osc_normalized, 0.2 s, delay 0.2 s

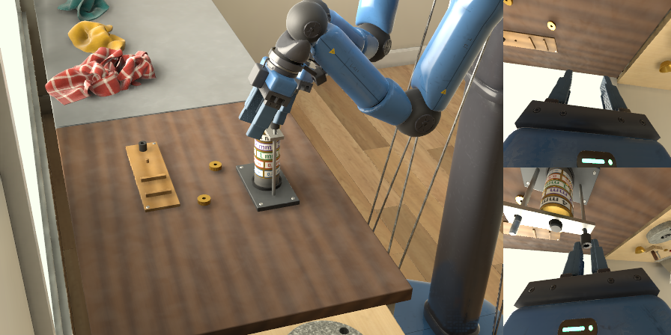R 460 54 218, 43 25 -87, -50 87 0, 18. L 550 180 285, 46 -3 -89, 6 100 0, 54. Base. Camera 920 1405 1028, -24 -80 -55, -96 29 0

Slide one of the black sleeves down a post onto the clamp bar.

[0.001, 0.000, -0.023, 0.000, 0.000, 0.000, 0.36, 0.000, 0.000, 0.000, 0.000, 0.000, 0.000, -0.14, 0.000, 0.000, 0.000]
